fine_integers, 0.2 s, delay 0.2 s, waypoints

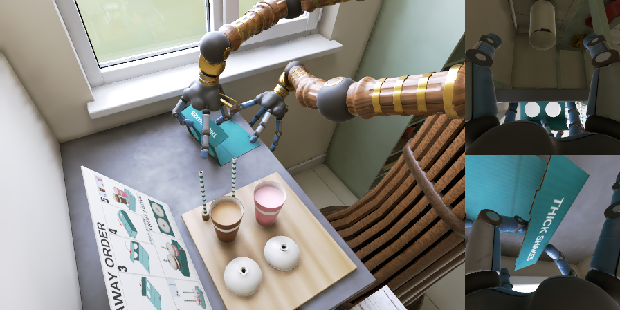R 701 -201 946, 24 4 -97, 96 14 24, 43, tips 0 -36 165, 146 0 157, -4 26 158, -146 0 158. L 503 -317 809, 58 39 -71, -81 31 -49, 195, tips 0 110 179, 110 0 179, 0 -111 178, -110 0 179. Base. Camera 628 514 1585, -4 -67 -74, -100 5 1
70104,-20099,94595,19400,22528,2748,4289,0,-3619,16529,14606,19,15740,-395,2630,15783,-14576,4,15759,50277,-31673,80944,-14954,18354,-956,19540,0,10965,17890,10982,0,17880,-44,-11053,17829,-10995,-31,17866,0,0,0

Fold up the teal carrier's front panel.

74245,-17296,93595,20338,23455,604,4590,0,-3623,16526,14597,19,15750,-451,3063,16510,-14616,4,15701,50468,-31505,79371,-15441,18938,-965,18514,0,10976,17883,10985,0,17878,262,-8453,18530,-7155,466,18668,0,5,-1
